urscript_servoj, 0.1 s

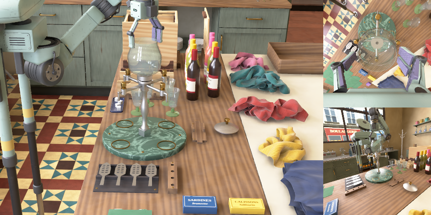R joints -51 121 56 97 52 115 162, 602 -59 383, 0 0 -100, 72 70 0, 104. Torso joints 618. Base. Camera 671 -1638 858, 0 91 -42, 100 1 2
servoj([-0.8891, 2.1066, 0.9762, 1.6864, 0.9044, 2.0048, 2.8266])
rq_move(33)
set_torso([0.618])
set_base([0.000, 0.000, 0.0000])

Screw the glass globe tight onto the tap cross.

servoj([-0.9047, 2.1294, 0.9898, 1.6834, 0.8879, 1.9872, 2.4869])
set_torso([0.617])
set_base([0.000, 0.000, -0.0001])
